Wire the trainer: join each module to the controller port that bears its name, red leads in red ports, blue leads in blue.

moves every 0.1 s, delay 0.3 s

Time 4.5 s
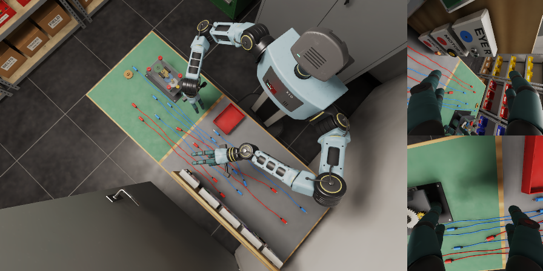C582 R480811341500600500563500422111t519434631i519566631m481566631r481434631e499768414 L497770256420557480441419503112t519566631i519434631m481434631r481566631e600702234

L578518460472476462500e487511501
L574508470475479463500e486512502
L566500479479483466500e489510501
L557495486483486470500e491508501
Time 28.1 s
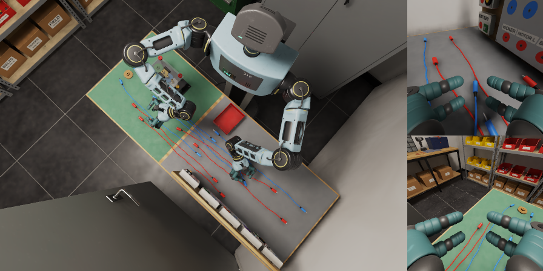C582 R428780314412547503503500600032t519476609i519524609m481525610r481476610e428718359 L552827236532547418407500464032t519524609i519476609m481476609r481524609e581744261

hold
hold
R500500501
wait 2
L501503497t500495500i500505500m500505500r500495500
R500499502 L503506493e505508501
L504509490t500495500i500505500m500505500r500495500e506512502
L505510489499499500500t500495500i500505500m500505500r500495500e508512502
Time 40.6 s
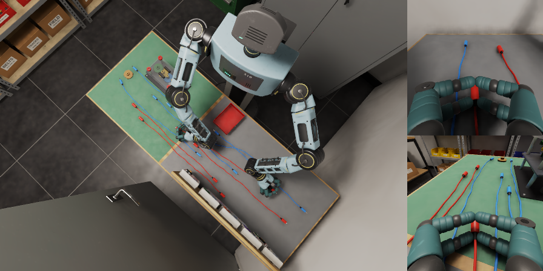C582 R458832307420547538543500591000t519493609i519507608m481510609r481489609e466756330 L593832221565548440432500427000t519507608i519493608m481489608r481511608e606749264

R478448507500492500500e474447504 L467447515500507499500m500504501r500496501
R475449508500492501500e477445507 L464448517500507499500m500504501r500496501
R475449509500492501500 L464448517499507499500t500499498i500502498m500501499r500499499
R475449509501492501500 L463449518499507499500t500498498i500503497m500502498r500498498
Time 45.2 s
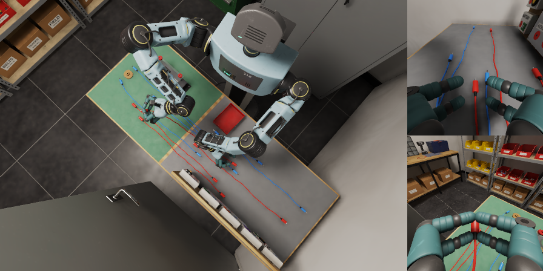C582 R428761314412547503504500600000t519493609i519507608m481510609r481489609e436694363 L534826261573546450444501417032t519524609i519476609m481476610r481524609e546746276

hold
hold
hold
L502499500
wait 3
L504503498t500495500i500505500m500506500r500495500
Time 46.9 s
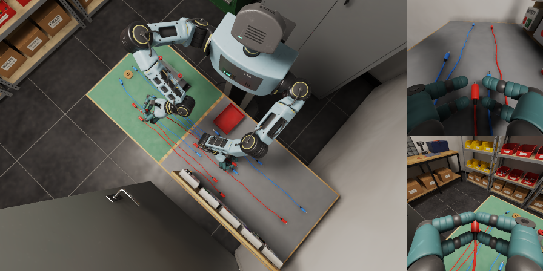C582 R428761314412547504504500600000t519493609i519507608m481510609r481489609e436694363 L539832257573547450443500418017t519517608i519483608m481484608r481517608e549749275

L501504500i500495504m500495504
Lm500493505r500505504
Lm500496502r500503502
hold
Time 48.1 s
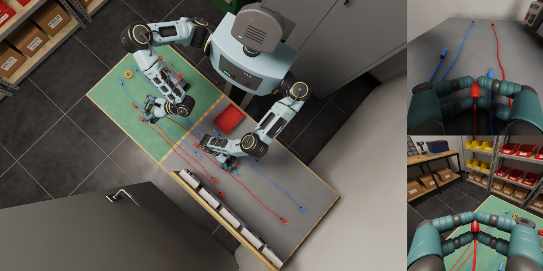C582 R428761314412547504504500600000t519493609i519507608m481510609r481489609e436694363 L540835256572547450443500418002t519509609i519491609m481490609r481511609e549751275

Lt500494499i500506499
Lt500494494i500509492m500508495r500492495
L501498501t500488487i500519481m500518486r500482486
L501493501t500483480i500525468m500525474r500475474
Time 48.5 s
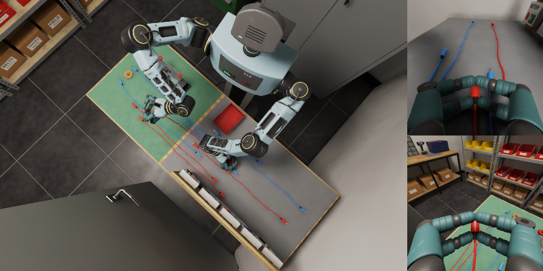C582 R428761314412547504504500600000t519493609i519507608m481510609r481489609e436694363 L540835256572547450443500418000t519505611i519494611m481490609r481511609e549752275

L501482500t500482479i500526466m500526469r500474469
L502469499500501500500t500482481
L503456497500503500500t500483482m500526468r500474468
L505448494500506500500
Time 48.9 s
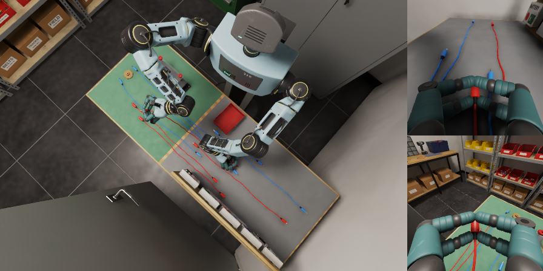C582 R428762314412547504504500600000t519493609i519507608m481510609r481489609e436694363 L540834257572547450443500418000t519503608i519495610m481490610r481510610e550751275

L506442491500508499500t500484482i500525467
R502499501500499500500 L507441488500510499500t500486484i500523471m500524472r500475472
L508440486500512499500t500489488i500520477m500522478r500477478
L508440486499512499500t500491490i500516482m500519482r500480482e523450492
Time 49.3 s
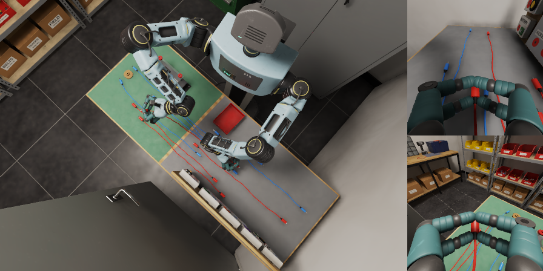C582 R428761314412547504504500600000t519493609i519507608m481510609r481489609e436694363 L540820255570548446439500421000t519503608i519495610m481490610r481510610e553741270

L508439486499512499500t500494493i500512487m500516487r500484487e525449496
R501499500 L508439486499512499500t500497496i500507492m500512491r500488491e528450499
L508440486500513499500t500500499i500502497m500507495r500493495e533453501
L508440487500513499500t500502500i500499499m500504497r500496497e535455504
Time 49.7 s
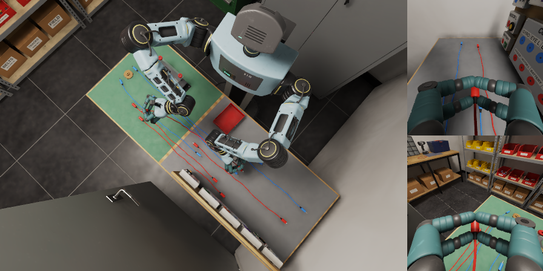C582 R428761314412547503503500600000t519493609i519507608m481510609r481489609e436694363 L543800250561548437429500430000t519504607i519495609m481490610r481510610e561724265

L508441487500512499500
L508443487499512499500t500501500
L507451489499510500500
L505462492499508500500t500494494i500510490m500515488r500485488
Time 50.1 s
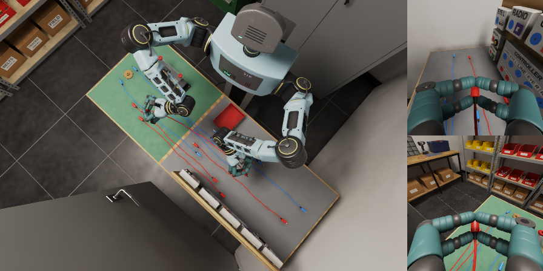C582 R428761314412547503503500600000t519493609i519507608m481510609r481489609e436694363 L545779245551548429419500442000t519507607i519493608m481490610r481510610e572707265

L503476496t500488487i500518478m500523476r500477476
L501488498t500487486i500519476m500525471r500475471
Lt500491491i500514484m500523476r500477476
Lt500494495i500510489m500520481r500480481
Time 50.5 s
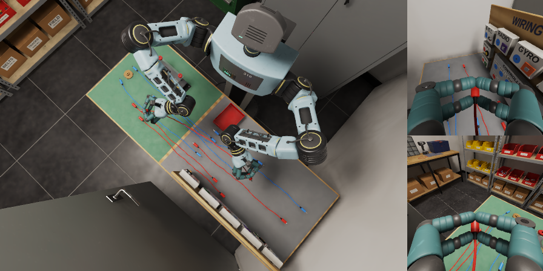C582 R428761314412547503503500600000t519493609i519507608m481510609r481489609e436694363 L547763241542548423412500452000t519506605i519495606m481490610r481510610e585696268

Lt500497498i500507494m500517486r500483486
Lt500499500i500503497m500513490r500487490
Lt500502502i500499500m500508494r500491494
Lt500504503i500496503m500504497r500496497
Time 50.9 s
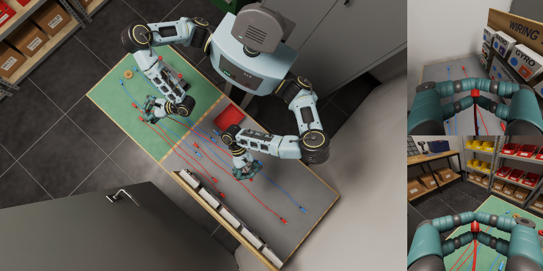C582 R428761314412547503503500600000t519493609i519507608m481510609r481489609e436694362 L546761240542547422412500452000t519505604i519495605m481490610r481510610e587695269

hold
L500499502t500502502
Lt500492495i500510492m500515488r500485488
Lt500485487i500520479m500523476r500477476
Lt500483483i500522473m500526467r500474467
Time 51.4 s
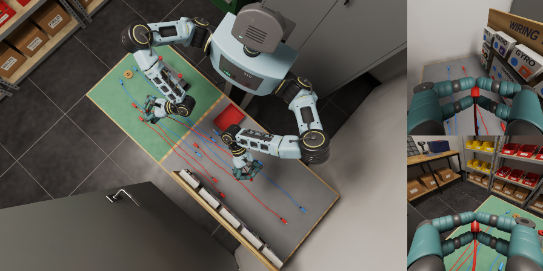C582 R428761314412547503503500600000t519493609i519507608m481510609r481489609e436694363 L547761241542547422412500452001t519509607i519492607m481490610r481511610e587695269

L501500501t500488489i500517482m500525473r500475472
Lt500491492i500513487m500522477r500477477
Lt500494495i500509491m500519482r500480482
Lt500497498i500505495m500516487r500484487 B500501500
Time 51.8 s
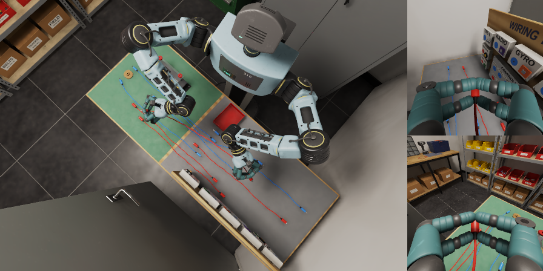C582 R428761314412547503503500600000t519493609i519507608m481510609r481489609e436694363 L546761241542547422412500452000t519505604i519496604m481490610r481510610e586695269

Lt500500499i500502499m500512491r500488491 B500502500
Lt500502502i500498502m500507495r500493495 B499504500
Lt500503503i500496503m500504497r500496497 B499506500
Li500496503 B499507500
Lt500498498i500502498m500509493r500491493 B499508500
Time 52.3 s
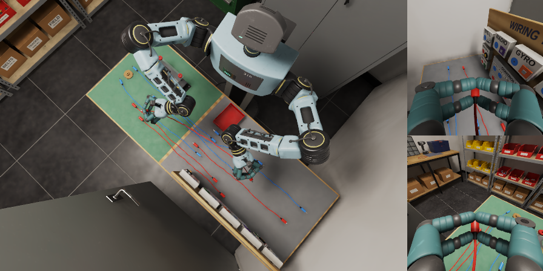C582 R428761314412547503503500600000t519493609i519507608m481510609r481489609e437694362 L547761241542547422412500452000t519507605i519495604m481490610r481510610e587695269

Lt500490490i500514486m500519482r500481482 B499509500
Lt500484484i500522475m500525470r500474470 B499509500
Lt500487488i500519479r500474469 B499510500
Lt500490492i500514486m500523475r500476474 B498510500
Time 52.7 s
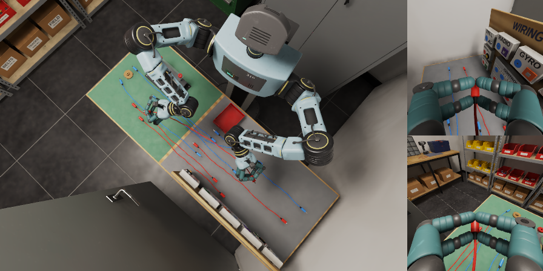C582 R432761313412547503503500600000t519493609i519507608m481510609r481489609e439694361 L550761239542547422412500452000t519507606i519493606m481490610r481511610e589695268

Lt500493495i500511490m500521480r500479479 B498510500
Lt500496497i500507494m500518484r500482484 B499510500
Lt500499499i500503497m500514489r500486489 B499509500
Lt500501501i500500501m500510493r500490493 B499508500
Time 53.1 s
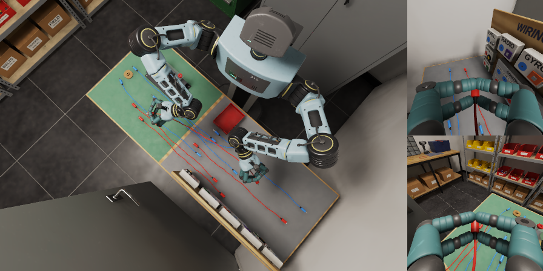C582 R435761311412547503503500600000t519493609i519507608m481510609r481489609e443694359 L554762237542547422412500452000t519505604i519496603m481490610r481510610e593695266

Lt500503503i500496504m500505497r500495497 B499507500
Lt500503503m500504497r500496497 B499506500
Li500497502 B499505500
Lt500493495i500510492m500515488r500485488 B500503500
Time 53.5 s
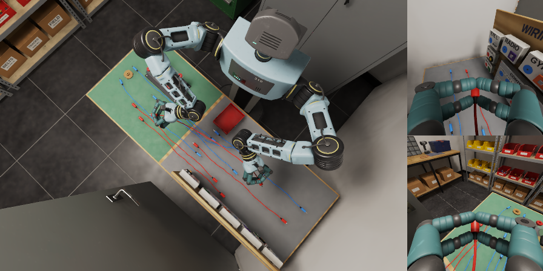C582 R439761309412547503503500600000t519493609i519507608m481510609r481489609e447694358 L557762236542547422412500452000t519507605i519495605m481490610r481510610e597695264

Lt500485487i500519480m500523476r500477476
Lt500483483i500521473m500526467r500474467 B500501500
Lt500487487i500517480m500525470r500475470 B499502500
Lt500491491i500513486m500523476r500477475 B499503500
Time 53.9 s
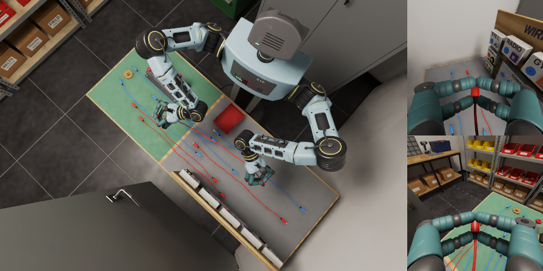C582 R441761309412547503503500600000t519493609i519507608m481510609r481489609e449694357 L559761235542547422412500452000t519506606i519495605m481490610r481510610e599695263

Lt500494494i500510490m500520480r500479480 B499505500
Lt500496497i500506494m500517485r500483485 B499507500
R502499500 Lt500499499i500502498m500513490r500487490 B499508500
Lt500501501i500499501m500509494r500491494 B499508500
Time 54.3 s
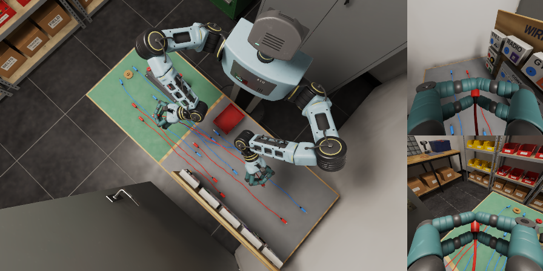C582 R441761308412547503503500600000t519493609i519507608m481510609r481489609e449694357 L560761235542547422412500452000t519505605i519496603m481490610r481510610e600695263

Lt500503503i500495504m500504497r500496497 B499509500
B499510500
Lt500501501i500499501m500505496r500494496 B499510500
Lt500492493i500512490m500516486r500483486 B499510500
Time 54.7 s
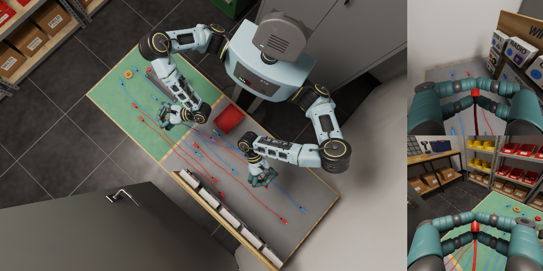C582 R445761307412547503503500600000t519493609i519507608m481510609r481489609e452694355 L563762233542547422412500452000t519507606i519494604m481490610r481511610e603695262

Lt500485486i500521478m500524474r500476474 B499510500
Lt500485484i500521475m500526468r500474467 B498510500
Lt500489490i500515484m500524473r500476473 B498509500
Lt500492493i500512489m500522478r500478478 B499508500
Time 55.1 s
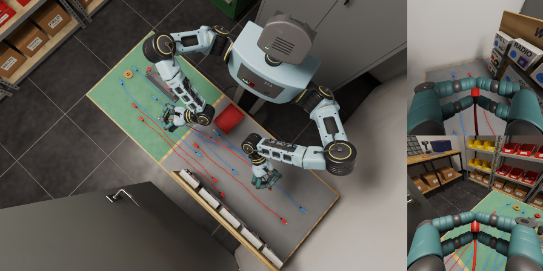C582 R449761305412547503503500600000t519493609i519507608m481510609r481489609e456694353 L567761232542547422412500452000t519506605i519496604m481490610r481510610e607695260

Lt500495496i500508493m500519483r500481483 B500506500
Lt500497498i500504496m500515488r500485487 B499505500
Lt500499500i500500499m500511492r500489492 B499504500
Lt500502502i500497503m500506496r500494496
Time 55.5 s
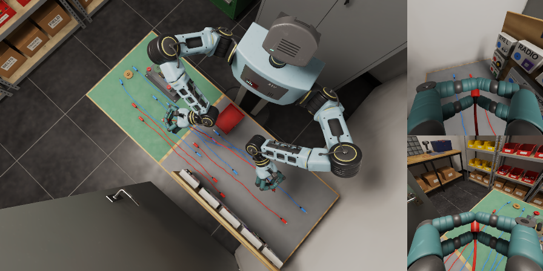C582 R453761303412547503503500600000t519493609i519507608m481510609r481489609e460694352 L571761230542547422412500452000t519506605i519496603m481490610r481510610e610695258

Lt500503503i500496504m500504497r500496497
B500501500
Lt500497497i500504496m500511491r500488491 B500503500
Lt500488489i500516484m500521480r500479480 B500504500
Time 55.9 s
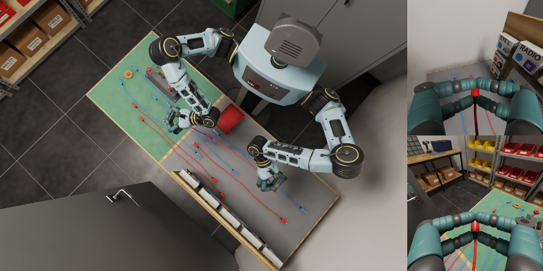C582 R454761303412547503503500600000t519493609i519507608m481510609r481489609e462694351 L572762229542547422412500452000t519508607i519494605m481490610r481511610e612695258

Lt500483482i500522472m500526467r500474467 B499506500
Lt500487488i500518481m500525471r500475470 B499507500
Lt500491492i500513487m500523476r500477475 B499508500
Lt500494495i500510491m500520481r500479480 B499509500
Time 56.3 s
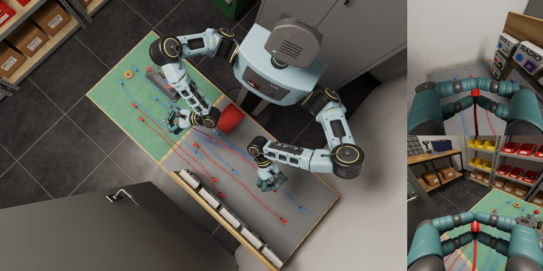C582 R454761302412547503503500600000t519493609i519507608m481510609r481489609e462694351 L573761229542547422412500452000t519506605i519496603m481490610r481510610e613695257

Lt500496497i500506495m500517485r500483485 B498510500
Lt500499500i500502499m500513490r500487490 B498510500
Lt500501502i500499502m500509494r500491494 B499510500
Lt500503503i500495504m500504497r500496497 B499510500
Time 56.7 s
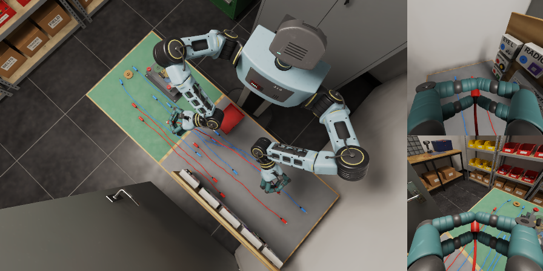C582 R458761301412547503503500600000t519493609i519507608m481510609r481489609e466694349 L576761227542547422412500452000t519506604i519496603m481490610r481510610e616695256

Li500496503 B499510500
Lt500501500i500499501m500505496r500494496 B499509500
Lt500491493i500512490m500516486r500483486 B499508500
Lt500484485i500521478m500524474r500476473 B499507500
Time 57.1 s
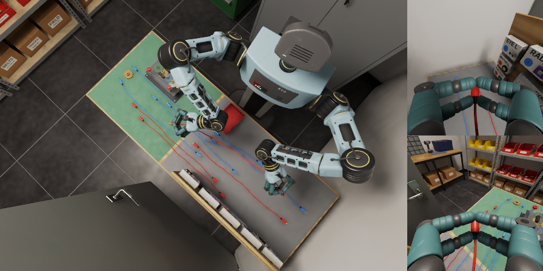C582 R462761299412547503503500600000t519493609i519507608m481510609r481489609e470694348 L580762226542547422412500452000t519508607i519493606m481490610r481511610e620695254

Lt500485484i500520475m500526468r500474467 B499506500
Lt500489489i500516483m500524473r500476473 B499504500
Lt500492493i500512488m500522478r500478478 B499503500
Lt500495496i500508493m500519483r500481483
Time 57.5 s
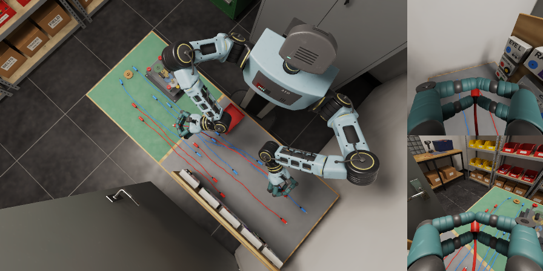C582 R465761297412547503503500600000t519493609i519507608m481510609r481489609e473694346 L584762224542547422412500452000t519505605i519496603m481490610r481510610e623695252

Lt500498498i500504496m500515488r500485487
Lt500500501i500501500m500511492r500489492 B500501500
Lt500502503i500497503m500506496r500494496 B500504500
Lt500503503i500496504m500504497r500496497 B499506500
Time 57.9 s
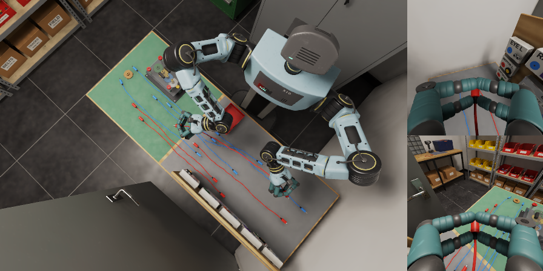C582 R466761297412547503503500600000t519493609i519507608m481510609r481489609e474694346 L585762224542547422412500452000t519506605i519496603m481490610r481510610e625695252

B499507500
Lt500495496i500507495m500512491r500487490 B499507500
Lt500486488i500518483m500521479r500478479 B499508500
Lt500483482i500522473m500526468r500474467 B499509500
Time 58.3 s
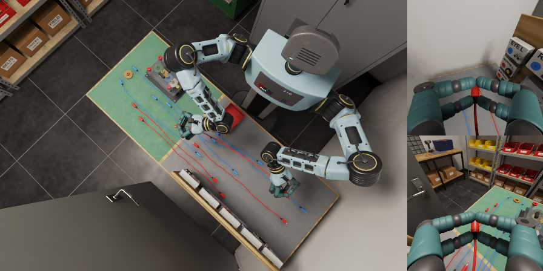C582 R468761297412547503503500600000t519493609i519507608m481510609r481489609e476694345 L586762223542547422412500452000t519509608i519493606m481490610r481511610e626695251

Lt500487487i500517480m500525471r500475471 B499510500
Lt500491491i500513486m500523476r500477476 B498510500
Lt500494494i500510490m500520481r500480481 B498510500
Lt500497497i500506494m500517486r500483486 B499510500
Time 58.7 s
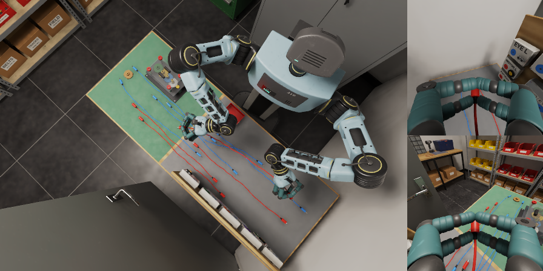C582 R471761295412547503503500600000t519493609i519507608m481510609r481489609e479694344 L589761222542547422412500452000t519505605i519496604m481490610r481510610e629695250

Lt500499499i500502498m500513490r500487490 B499510500
Lt500501501i500498501m500508494r500492494 B499509500
Lt500503503i500495504m500504497r500496497 B499507500
B499506500
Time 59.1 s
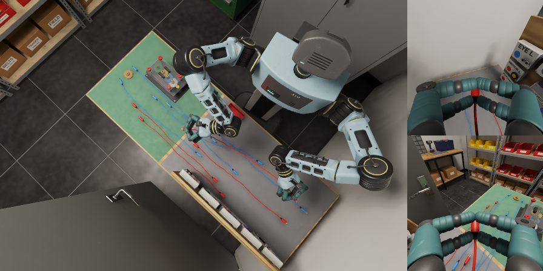C582 R475761293412547503503500600000t519493609i519507608m481510609r481489609e483694342 L594761220542547422412500452000t519506605i519496603m481490610r481510610e633695248

Lt500500501i500500501m500507495r500493495 B499505500
Lt500491492i500513489m500517485r500482485
Lt500484484i500521476m500524472r500475472 B500501500
Lt500485484i500520475m500526467r500474467 B500502500
